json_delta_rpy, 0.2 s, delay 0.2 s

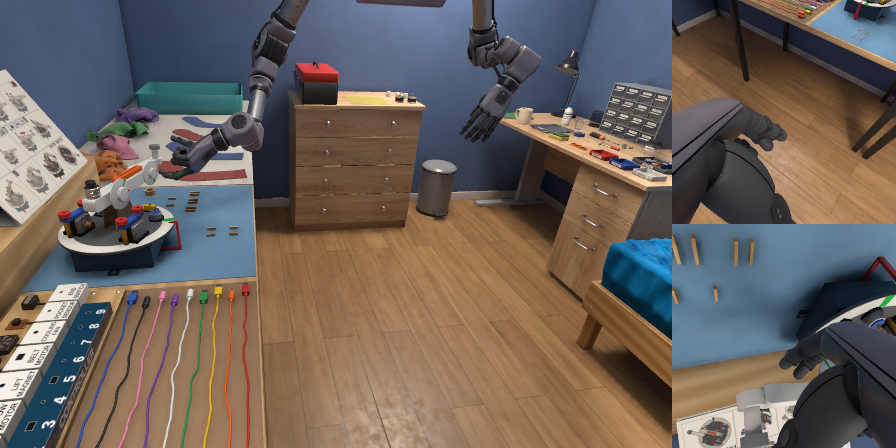R 174 -688 175, -35 -94 3, 62 -26 -74, 91, tips 15 -6 124, 25 100 126, 5 100 125, -11 40 66, -27 38 59. L 180 211 269, -53 -26 -81, -77 55 32, 96, tips 15 12 123, 26 -105 124, 5 -106 125, -16 -106 122, -40 -102 103. Base. Camera 1362 -468 568, -86 20 -46, 20 98 5

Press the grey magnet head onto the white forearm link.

{"right": {"rotation": {"roll": 0.4, "pitch": 0.3, "yaw": 0.3}}}
